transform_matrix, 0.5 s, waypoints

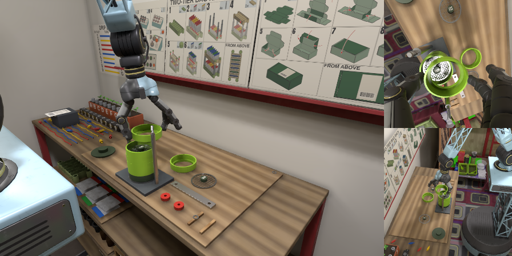R 537 204 972, 10 -5 -99, 89 -45 11, 94, tips 0 -63 176, 30 95 176, 0 54 178, -30 98 176. Base. Camera 81 -400 1275, 69 62 -38, 66 -75 -2
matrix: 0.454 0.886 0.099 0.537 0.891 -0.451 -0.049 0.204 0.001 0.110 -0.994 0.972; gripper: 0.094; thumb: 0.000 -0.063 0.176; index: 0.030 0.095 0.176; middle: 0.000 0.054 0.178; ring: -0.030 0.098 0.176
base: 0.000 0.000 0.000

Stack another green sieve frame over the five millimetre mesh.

matrix: 0.538 0.838 0.092 0.512 0.843 -0.535 -0.056 0.214 0.002 0.108 -0.994 0.972; gripper: 0.079; thumb: 0.000 -0.049 0.176; middle: 0.000 0.034 0.176; ring: -0.030 0.098 0.175
